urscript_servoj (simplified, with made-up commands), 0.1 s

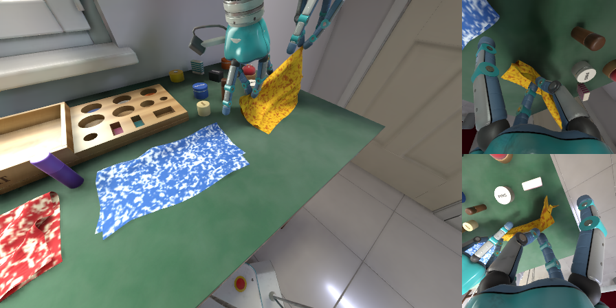R joints 84 54 -79 86 -86 77 5, 543 -233 921, 7 5 -100, -72 -68 -9, 0, tips 0 -7 126, 75 0 122, 0 4 126, -76 0 122. L joints 84 6 -75 62 -103 72 113, 488 -102 844, 12 -19 -98, 76 65 -3, 0, tips 0 1 124, 82 0 119, 0 -10 128, -80 0 120. Torso joints 416. Base. Head -8 48. Camera 155 -11 1006, 66 -9 -74, -14 -99 0
right: servoj([1.4703, 0.9410, -1.3842, 1.4969, -1.5092, 1.3524, 0.0947])
right: rq_move(255)
right: set_thumb([0.000, -0.007, 0.126])
right: set_index([0.075, 0.000, 0.122])
right: set_middle([0.000, 0.004, 0.126])
right: set_ring([-0.076, 0.000, 0.122])
left: servoj([1.4577, 0.1033, -1.3155, 1.0869, -1.7996, 1.2506, 1.9733])
left: rq_move(255)
left: set_thumb([0.000, 0.001, 0.124])
left: set_index([0.082, 0.000, 0.119])
left: set_middle([0.000, -0.010, 0.128])
left: set_ring([-0.080, 0.000, 0.120])
set_torso([0.416])
set_base([0.000, 0.000, 0.0000])
set_head([-0.1407, 0.8364])

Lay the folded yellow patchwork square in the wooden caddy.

right: set_thumb([0.000, 0.032, 0.088])
right: set_middle([0.000, -0.044, 0.069])
left: servoj([1.4934, 0.1163, -1.3039, 1.1169, -1.7662, 1.3207, 2.0011])
left: set_thumb([0.000, -0.019, 0.110])
left: set_index([0.079, 0.000, 0.121])
left: set_middle([0.000, 0.026, 0.103])
left: set_ring([-0.078, 0.000, 0.121])
